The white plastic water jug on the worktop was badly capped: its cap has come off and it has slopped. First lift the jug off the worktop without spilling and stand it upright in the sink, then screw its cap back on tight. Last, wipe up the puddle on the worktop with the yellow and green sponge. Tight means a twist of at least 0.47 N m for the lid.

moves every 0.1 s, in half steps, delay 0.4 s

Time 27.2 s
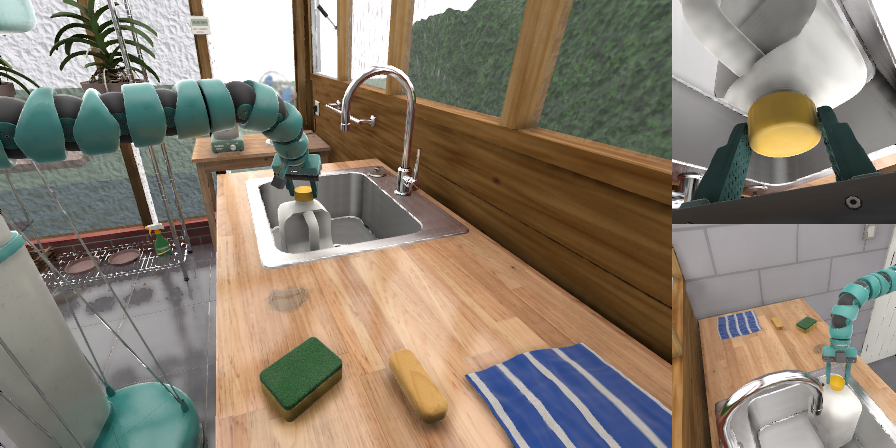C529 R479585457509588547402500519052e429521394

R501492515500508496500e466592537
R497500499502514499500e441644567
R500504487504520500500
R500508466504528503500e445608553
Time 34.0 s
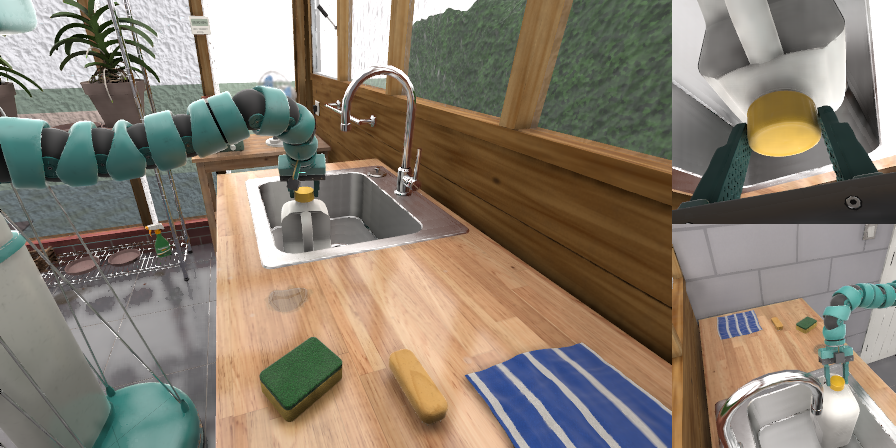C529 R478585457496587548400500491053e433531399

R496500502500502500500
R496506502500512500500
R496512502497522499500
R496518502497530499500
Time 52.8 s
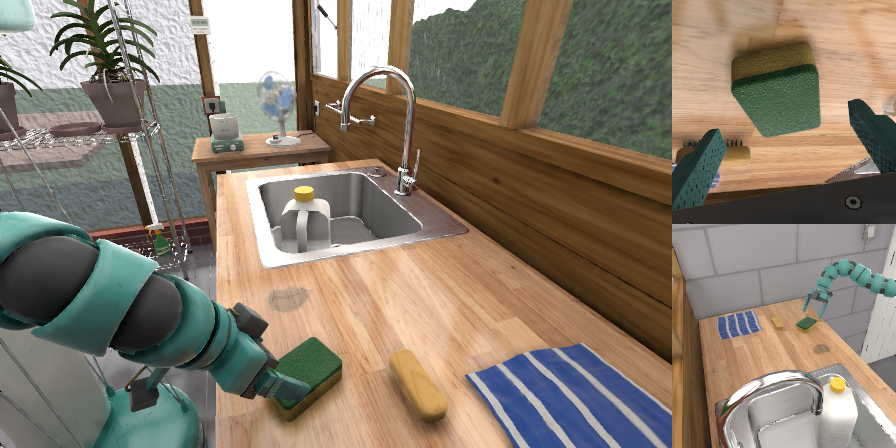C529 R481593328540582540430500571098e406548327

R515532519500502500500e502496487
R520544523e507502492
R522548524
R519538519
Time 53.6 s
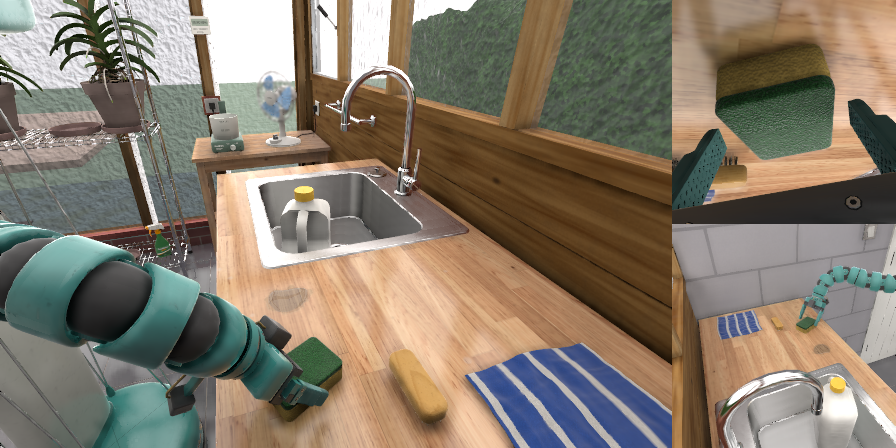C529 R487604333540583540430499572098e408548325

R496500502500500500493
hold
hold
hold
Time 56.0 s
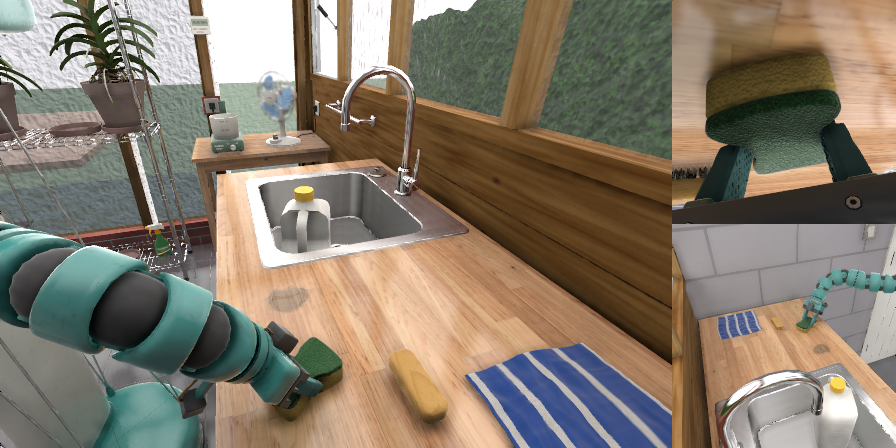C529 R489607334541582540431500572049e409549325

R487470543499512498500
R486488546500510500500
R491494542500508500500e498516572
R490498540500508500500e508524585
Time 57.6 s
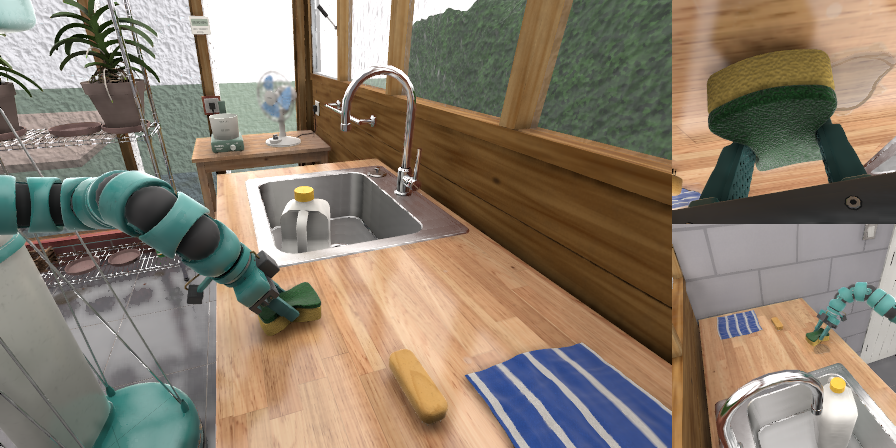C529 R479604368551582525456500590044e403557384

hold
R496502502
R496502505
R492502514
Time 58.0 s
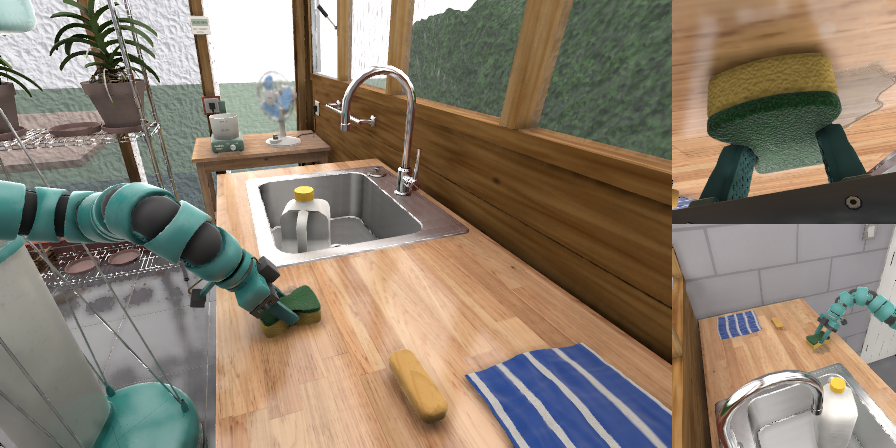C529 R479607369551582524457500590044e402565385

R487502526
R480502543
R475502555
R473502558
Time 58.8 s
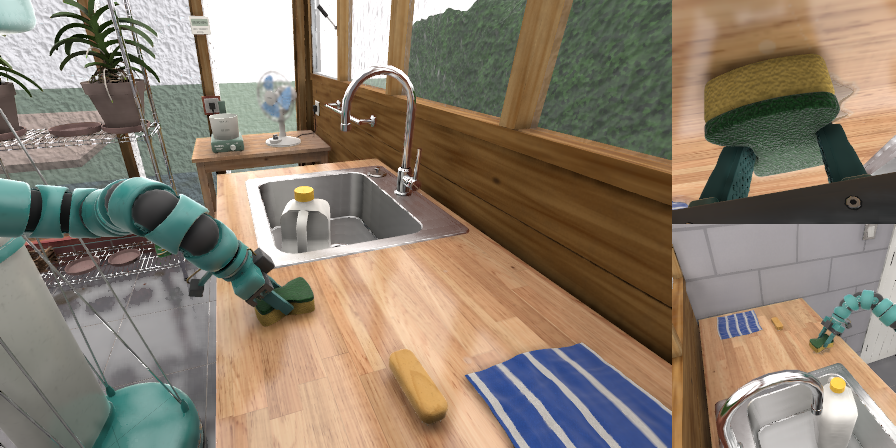C529 R475607377552582524457500590044e399566393

R526502536
R536502503
R535502472
R532500450
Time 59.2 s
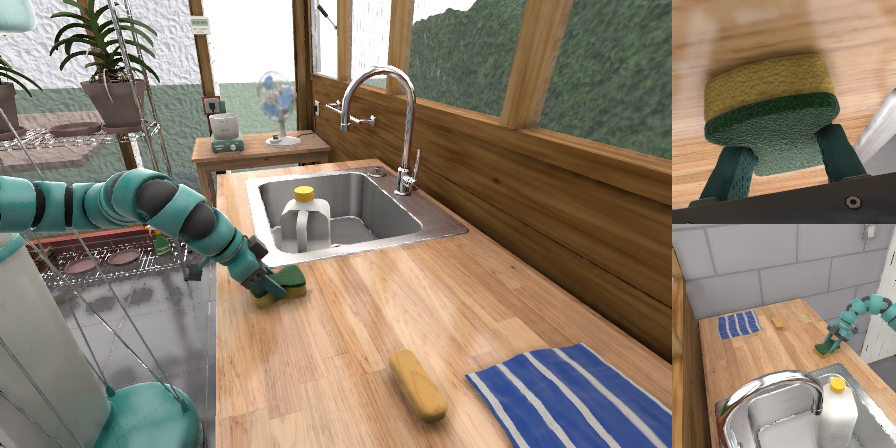C529 R471607388552582524457500590044e393566403

R529500445
R526500443
R519500444
R505500447
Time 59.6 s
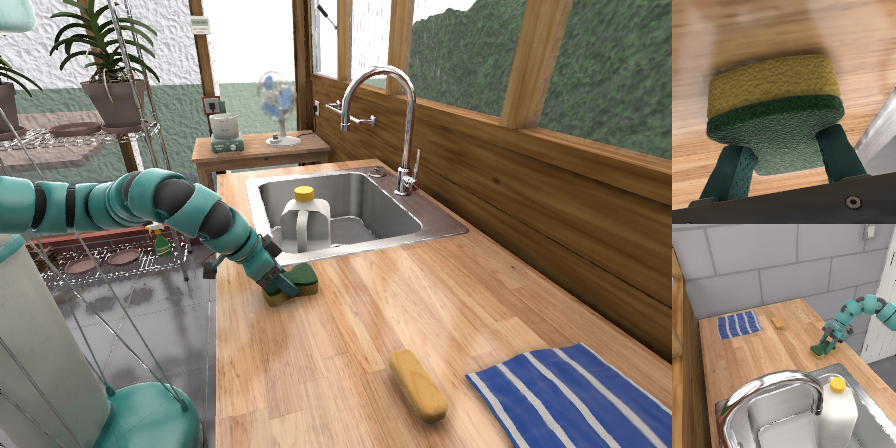C529 R477607388551582525457500590044e397565400

R490500453
R472500479
R459500509
R459502538
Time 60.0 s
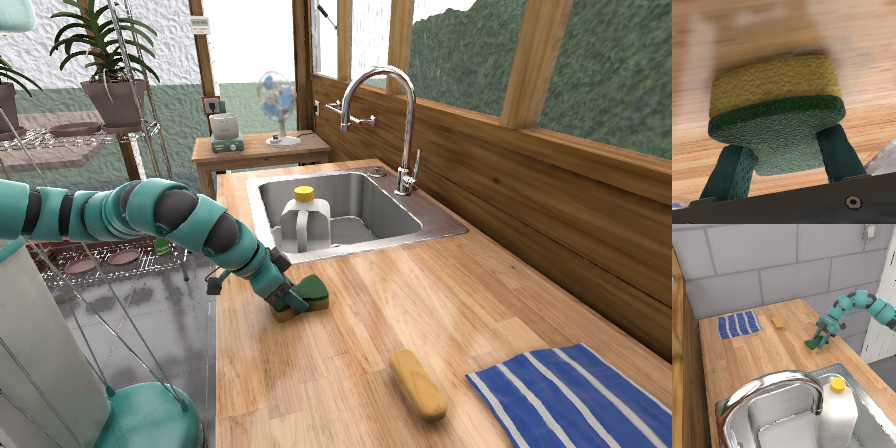C529 R482607377551582525457499590044e403565389

R467502552
R473502558
R474502557
R478502560
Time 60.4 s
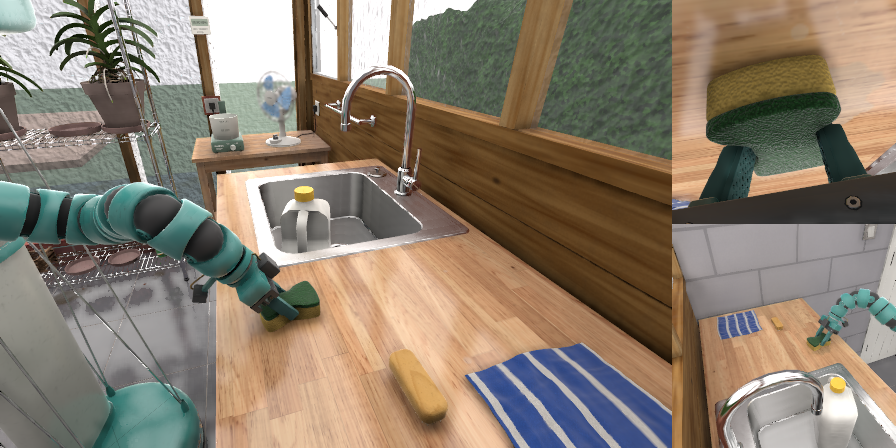C529 R478607372551582525457500590044e401567387

R486502558
R512502543
R536502519
R539502488
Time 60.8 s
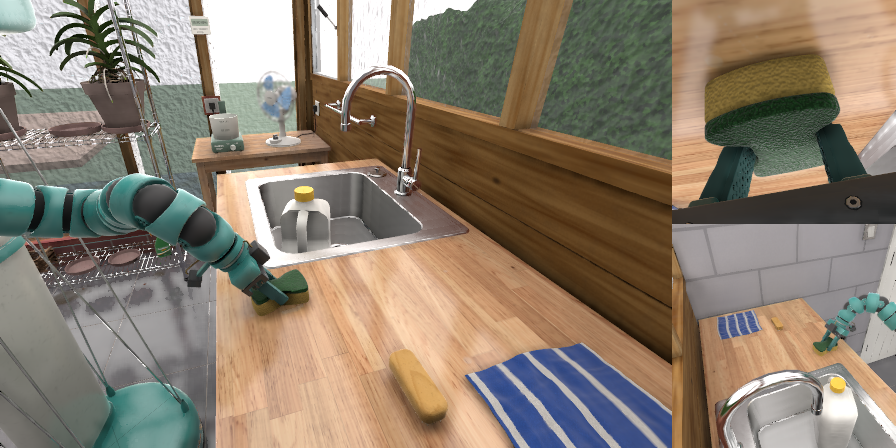C529 R472607384552582524457500590044e395568398

R533500464
R529500448
R525502445
R524500444
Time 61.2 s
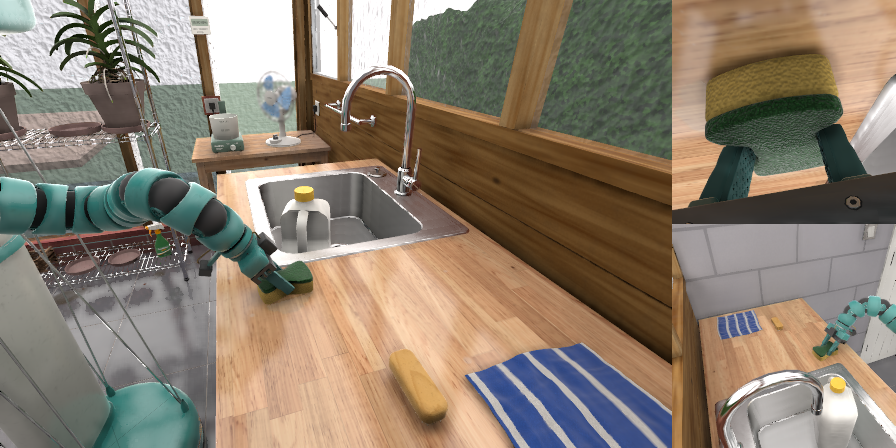C529 R475608390551582525457500590044e395567402

R523500446
R518502458
R511500471
R505500484
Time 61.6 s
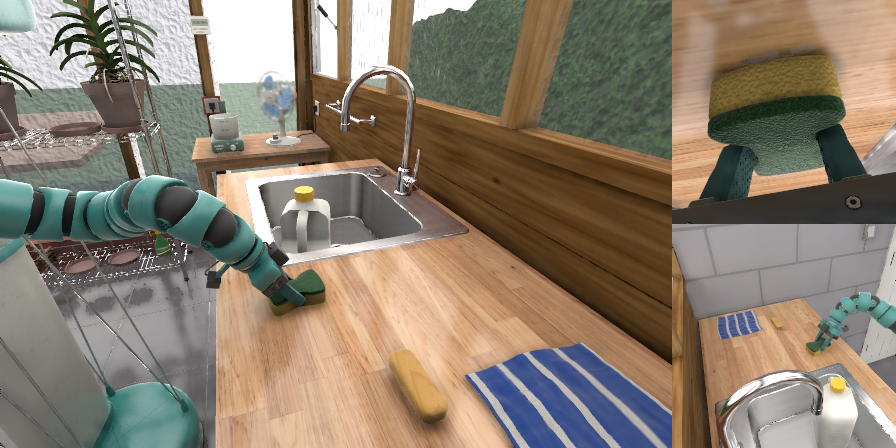C529 R481607380551582525457499590044e401567392

hold
hold
R499500498
R499494494500498500500
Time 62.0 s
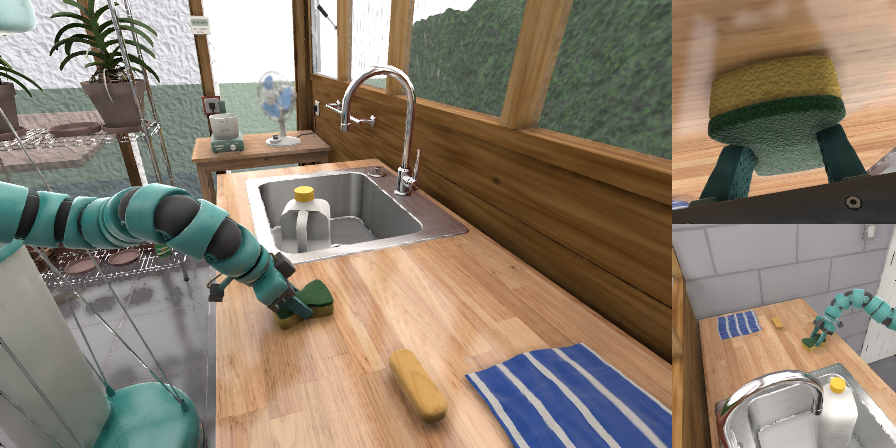C529 R485607373551582525457499590044e405566383

R500486484500496500500
R501474468499492498500
R501466452499488498500
R504468432500482500500
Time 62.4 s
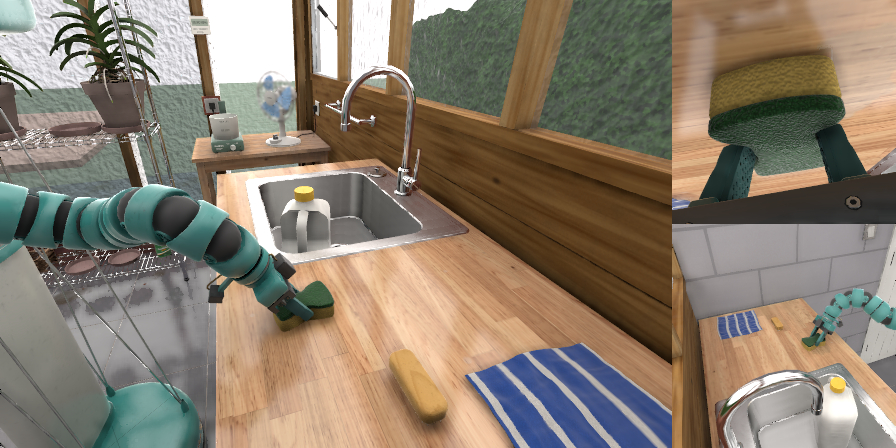C529 R485607372551582525457499590044e405566382

R507474412498478501500
R508482402500476500500
R505490404500476500500
R501498415500478500500
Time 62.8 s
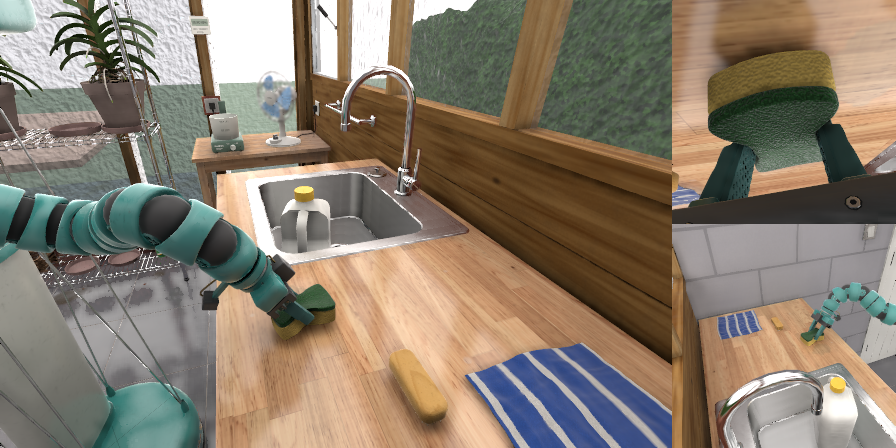C529 R486602364550582528451500587044e407564375

R502504428502482499500
R501516452502490499500
R497528474500494500500
R500526491499498498500
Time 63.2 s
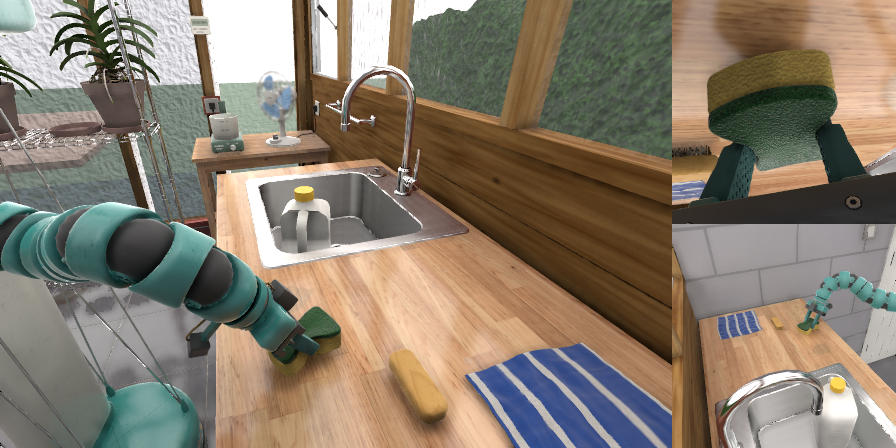C529 R488600344543583536436500577044e411558348

R496524497
R496512502
hold
hold
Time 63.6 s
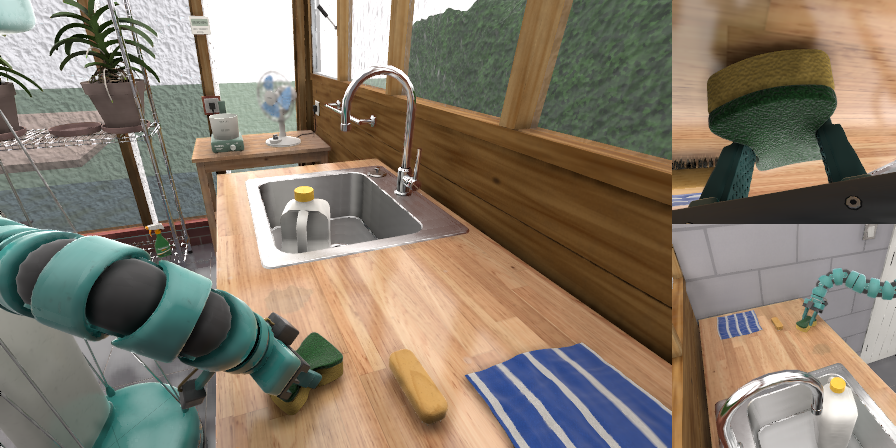C529 R489605334540583539431499572044e411553330

hold
R498498501
hold
hold
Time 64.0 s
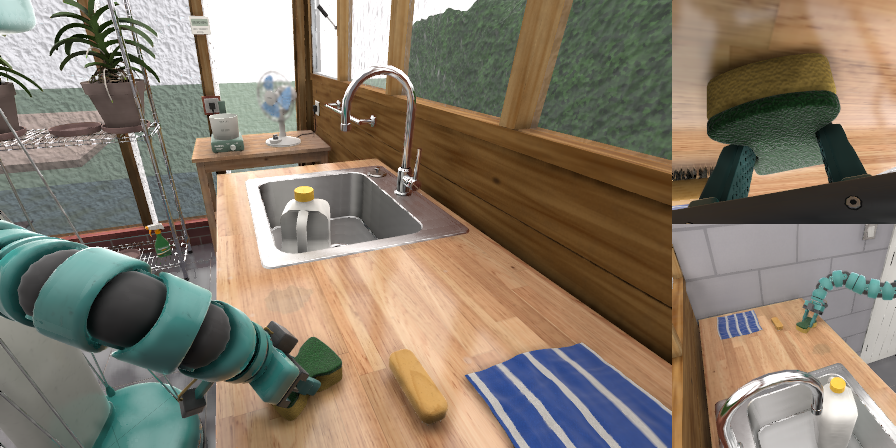C529 R488607334541582540431499572044e410555330

hold
R497498504500500500540
R497498504500500500540
R498498501500500500540
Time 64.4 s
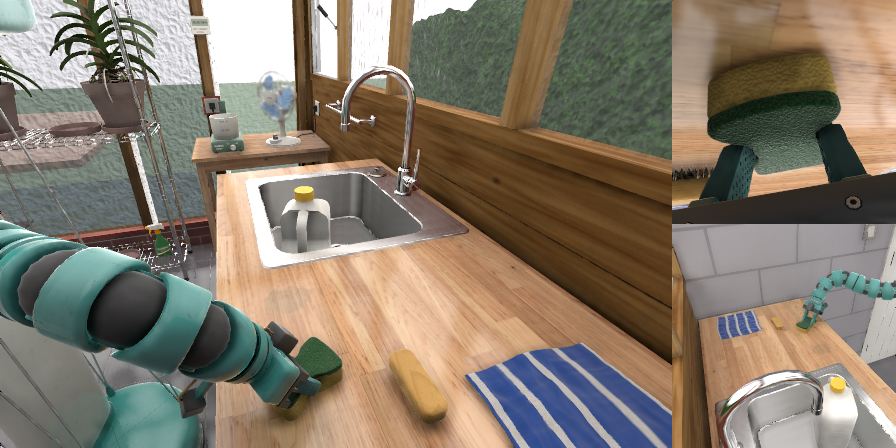C529 R488607334541582540431499572044e411555330

R498500501500500500540
R499498503499500498531
R497496504
hold
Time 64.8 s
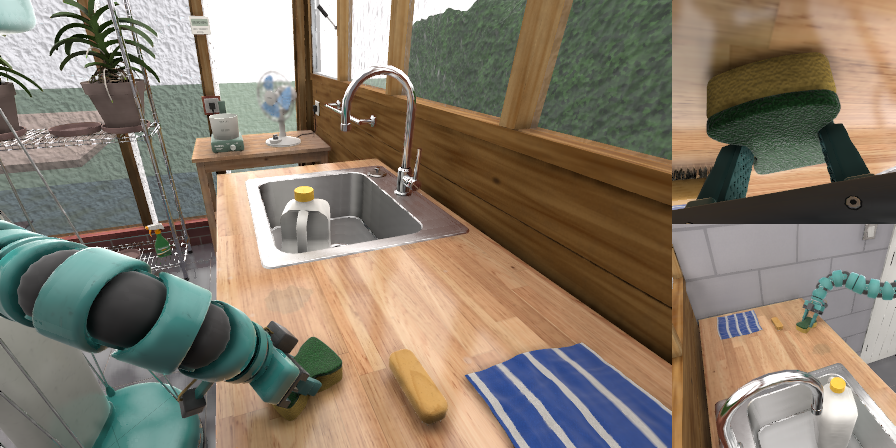C529 R488607334541582540431499572059e410555330

hold
R499494503
R499488503
R499474503
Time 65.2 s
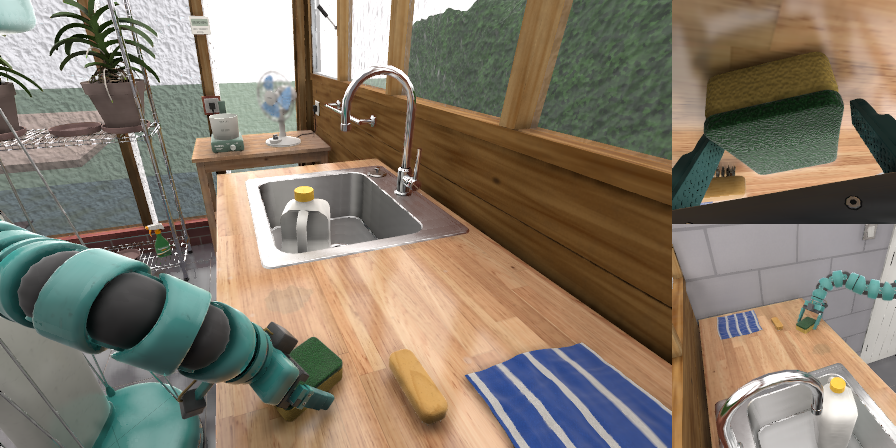C529 R488607334541582540431500572101e410555330

R496454502
R497438504
R497434504
R499438503e502454483
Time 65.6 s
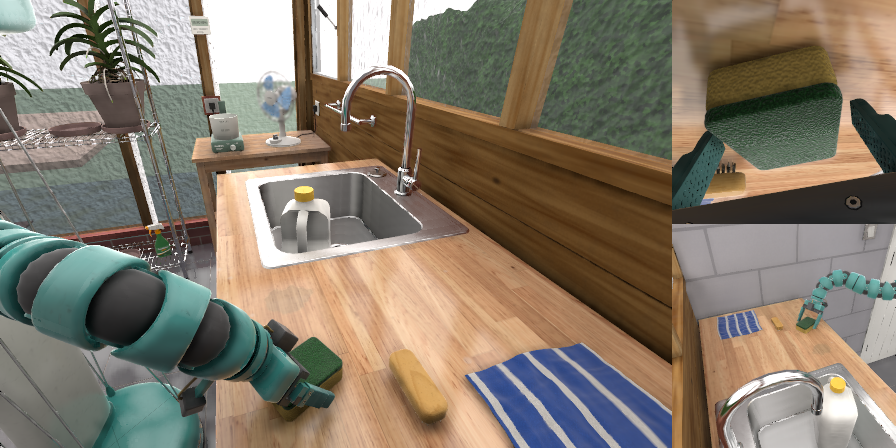C529 R489605334541582540431500572101e410555330

R496456502e498460480
R496472502e499472482
Re496484489
hold
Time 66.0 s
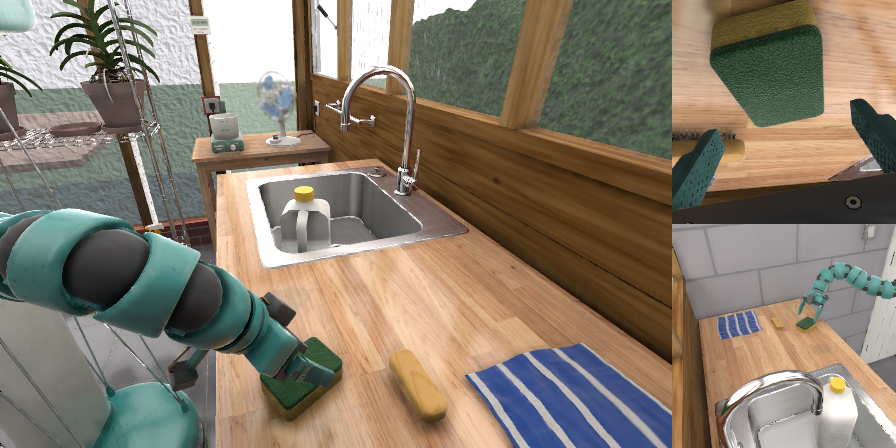C529 R489593334541582539431500572101e411550330

R496498502
hold
hold
hold
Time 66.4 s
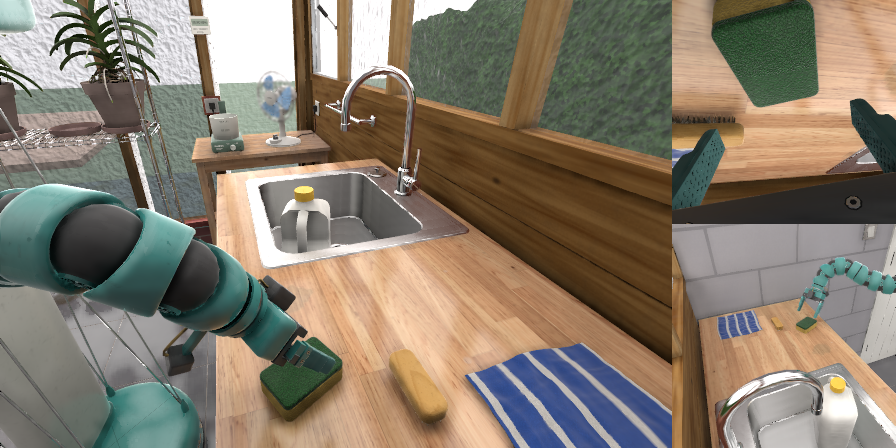C529 R489588334541582539431500572101e411544328

hold
R496498502
hold
hold
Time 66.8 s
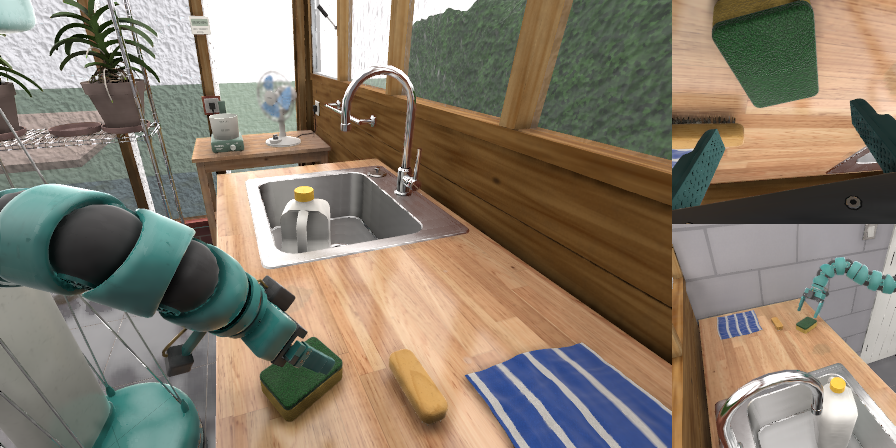C529 R489588334541582540431500572101e411544328

hold
hold
hold
hold
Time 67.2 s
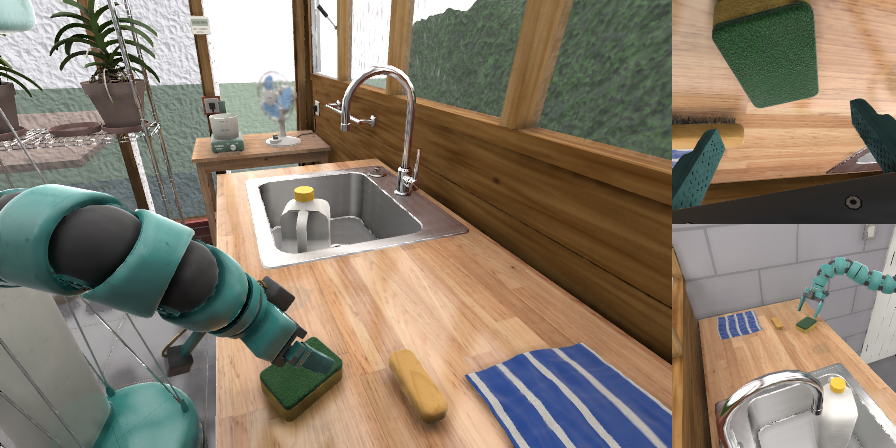C529 R489589334541582540431500572101e411544328

hold
hold
hold
hold
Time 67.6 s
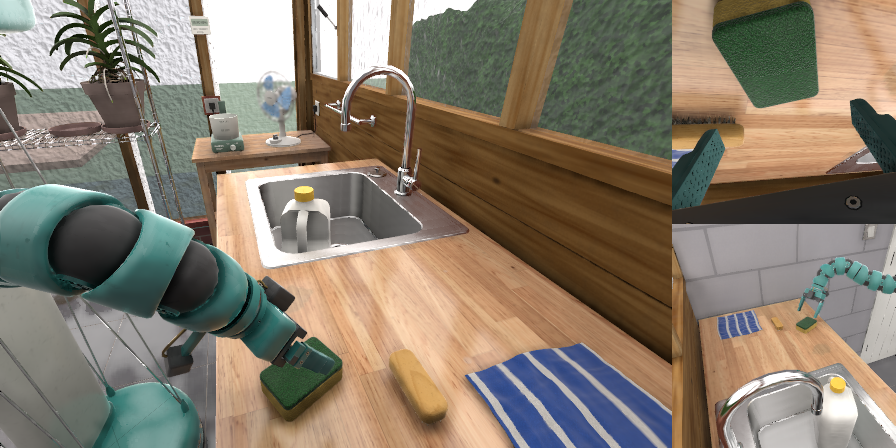C529 R489589334541582540431500572101e411544328

hold
hold
hold
hold
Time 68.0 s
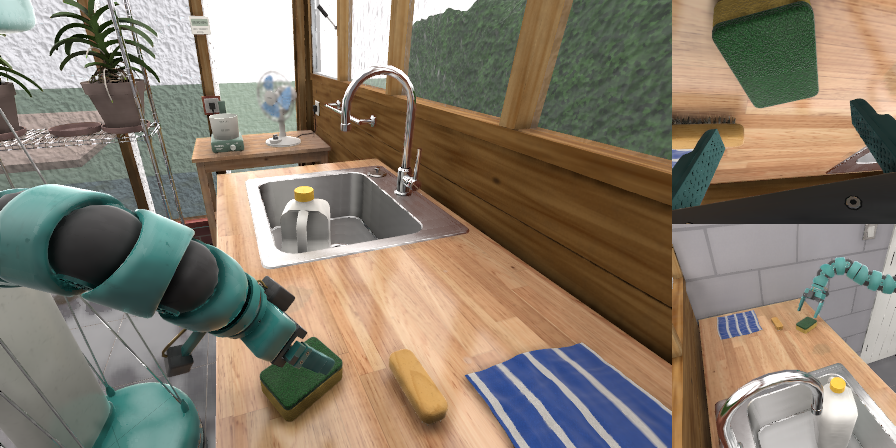C529 R489589334541582540431500572101e411544328

done
